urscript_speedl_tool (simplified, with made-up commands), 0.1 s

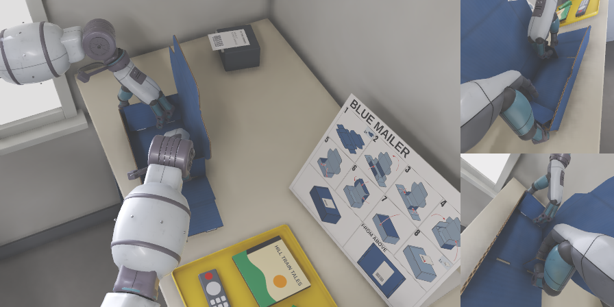R -115 1104 856, 21 97 10, -13 -8 99, 0, tips 22 40 132, 29 58 133, 9 57 78. L -239 1094 1027, -8 99 8, -94 -10 31, 82, tips 21 -5 153, 29 -108 155, 6 -108 154. Base. Camera 1141, 0 77 63, 100 0 0

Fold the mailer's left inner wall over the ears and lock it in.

right: speedl(in_tool([0.000, 0.000, 0.000, 0.00, 0.00, 0.00]), a=5)
right: rq_move(255)
right: set_thumb([0.000, 0.000, 0.000])
right: set_index([0.000, 0.000, 0.000])
right: set_middle([0.000, 0.000, 0.000])
left: speedl(in_tool([0.000, 0.000, 0.000, 0.00, 0.00, 0.00]), a=5)
left: rq_move(86)
left: set_thumb([-0.002, -0.012, -0.004])
left: set_index([0.000, 0.000, 0.000])
left: set_middle([0.000, 0.000, 0.000])
set_base([0.000, 0.000, 0.00])
